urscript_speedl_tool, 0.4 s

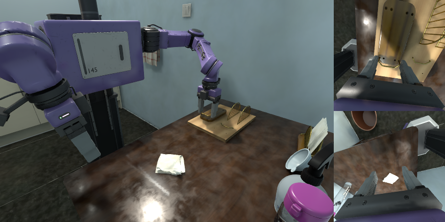R -185 240 308, 20 97 15, -60 0 80, 69. L 183 366 708, 0 100 1, 68 0 -74, 61. Base. Camera 419, -1 45 89, 100 1 0

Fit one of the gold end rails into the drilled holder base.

speedl(in_tool([0.000, 0.000, 0.000, 0.00, 0.00, 0.00]), a=5) # right
rq_move(67) # right
speedl(in_tool([0.000, 0.001, 0.022, 0.00, 0.00, 0.00]), a=5) # left
rq_move(60) # left
set_base([0.000, 0.000, 0.000])
